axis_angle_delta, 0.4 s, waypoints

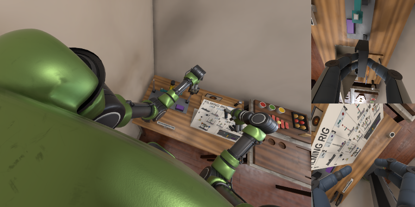R 524 -219 320, 5 -6 -100, -58 -81 2, 46, tips 0 -32 129, 12 31 131, -12 31 131. L 675 82 265, -1 -18 -98, 97 26 -5, 12, tips 0 14 144, 12 -15 146, -12 -15 146. Base. Camera 85 35 1029, 35 26 -90, 58 -81 0

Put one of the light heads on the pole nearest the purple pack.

right rotation: -0.09 1.00 0.02 0.1; gripper: 4.6; thumb: 0.0 -0.1 0.0; index: 0.0 0.0 0.0; middle: 0.0 -0.1 0.0
left position: 0.0 0.1 0.0; gripper: 1.3; thumb: 0.0 0.2 0.0; index: 0.0 -0.2 0.0; middle: 0.0 -0.2 0.0
base: 0.0 0.0 0.0
